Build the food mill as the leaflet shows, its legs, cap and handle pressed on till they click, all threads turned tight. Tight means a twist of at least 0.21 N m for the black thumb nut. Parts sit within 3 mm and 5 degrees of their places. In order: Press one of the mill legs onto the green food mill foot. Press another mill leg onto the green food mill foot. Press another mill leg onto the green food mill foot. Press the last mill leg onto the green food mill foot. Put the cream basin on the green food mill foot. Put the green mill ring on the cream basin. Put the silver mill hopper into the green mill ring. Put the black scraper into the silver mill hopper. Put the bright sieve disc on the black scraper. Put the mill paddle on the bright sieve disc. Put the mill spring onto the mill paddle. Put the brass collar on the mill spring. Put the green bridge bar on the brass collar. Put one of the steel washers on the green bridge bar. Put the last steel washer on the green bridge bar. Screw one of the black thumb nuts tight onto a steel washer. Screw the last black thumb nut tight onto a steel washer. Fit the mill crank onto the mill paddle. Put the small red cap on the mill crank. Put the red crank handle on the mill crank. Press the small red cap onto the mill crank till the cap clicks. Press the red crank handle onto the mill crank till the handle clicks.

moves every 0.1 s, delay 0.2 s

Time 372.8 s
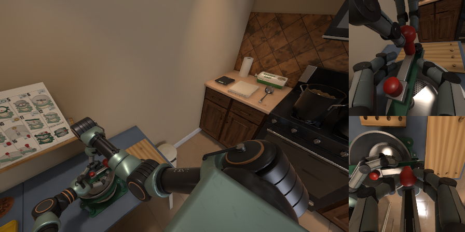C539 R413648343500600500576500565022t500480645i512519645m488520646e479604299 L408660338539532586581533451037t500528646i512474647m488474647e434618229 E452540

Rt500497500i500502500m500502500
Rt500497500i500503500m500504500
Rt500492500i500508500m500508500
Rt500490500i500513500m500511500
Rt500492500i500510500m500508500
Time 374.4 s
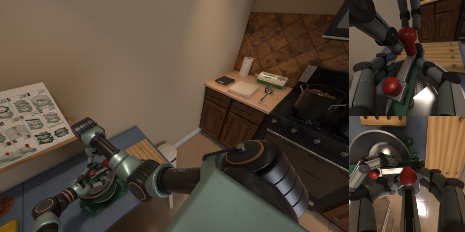C539 R413648343500600500576500565048t500467645i512532647m488532647e479604299 L408660338539532586581533451037t500528646i512474647m488474647e434618229 E452540

hold
R501489499 L497490494
R503480501 L492480490
R510480509 L489472489
R519486517 L486469489
R525493524 L478469492
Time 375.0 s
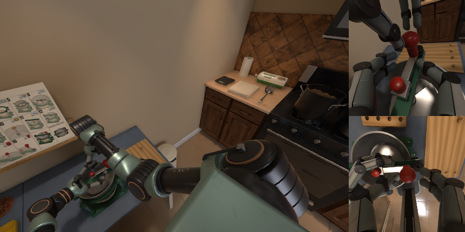C539 R414643343500600500576500565048t500467645i512532647m488532647e479603301 L405655336539532586581533451037t500528646i512474647m488474647e435619227 E452540

R527498527 L470471495
R522499523 L464474496
R516499516 L461475496
R508499507 L461476495
L462476494
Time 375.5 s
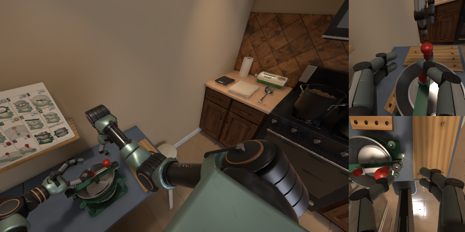C539 R425641356500600500576500565048t500467645i512532647m488532647e485606308 L389640332539532586581533451037t500528646i512474647m488474647e422614226 E452540

L469479495
L480486497
L490492499
hold
L502498499
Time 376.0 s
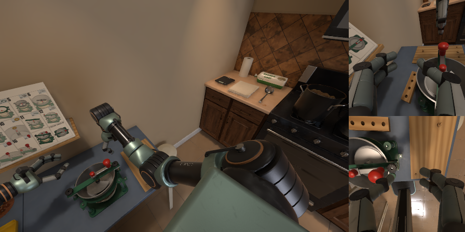C539 R427641357500600500576500565048t500467645i512532647m488532647e486606309 L373630331540531586581533451037t500528646i512474647m488474647e410604228 E452540

hold
hold
hold
hold
hold
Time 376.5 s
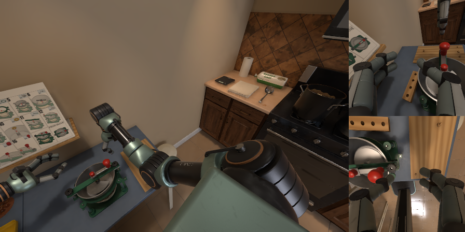C539 R427641357500600500576500565048t500467645i512532647m488532647e486606309 L373630331539532586581533451037t500528646i512474647m488474647e410604228 E452540

hold
hold
hold
hold
hold
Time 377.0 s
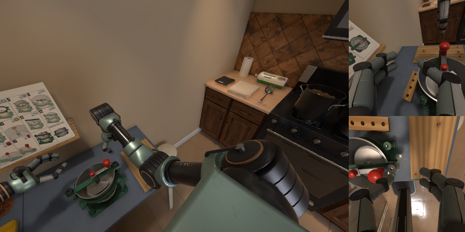C539 R427641357500600500576500565048t500467645i512532647m488532647e486606309 L373630331539532586581533451037t500528646i512474647m488474647e410604228 E452540

hold
hold
hold
hold
hold
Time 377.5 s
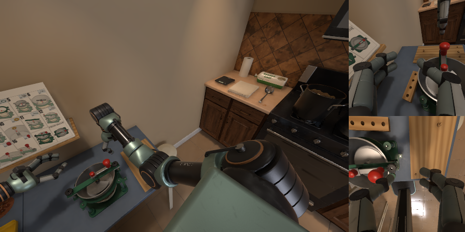C539 R427641357500600500576500565048t500467645i512532647m488532647e486606309 L373630331539532586581533451037t500528646i512474647m488474647e410604228 E452540

done
